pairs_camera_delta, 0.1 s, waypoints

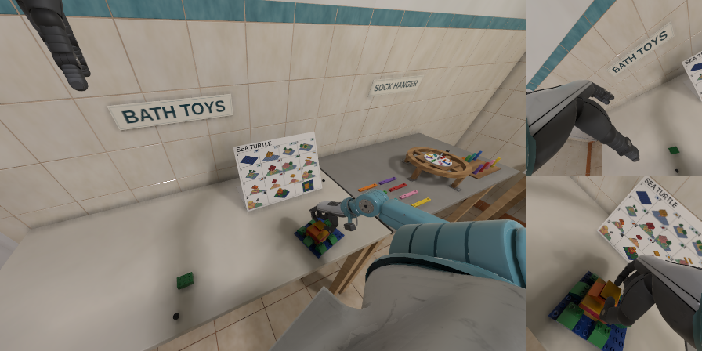R 217 190 669, -10 82 56, -59 -50 63, 16, tips 17 25 106, 17 67 108, 6 45 63. L -246 -135 231, 0 79 62, 63 48 -61, 96, tips 15 12 123, 21 -106 124, 4 -106 125. Base. Camera 634, 0 -79 -62

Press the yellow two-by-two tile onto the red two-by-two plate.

R: position x=+0 y=+2 z=+3 rotation rx=-0.7 ry=-0.4 rz=+0.5 grip=-15 thumb thumb_x=+0 thumb_y=+4 thumb_z=-1 index index_x=+1 index_y=-5 index_z=-2 middle middle_x=+0 middle_y=+0 middle_z=+0 | L: position x=+1 y=+0 z=+0 rotation rx=-0.1 ry=-0.1 rz=+0.0 | base forward=+0 left=+0 turn_left=+0.0
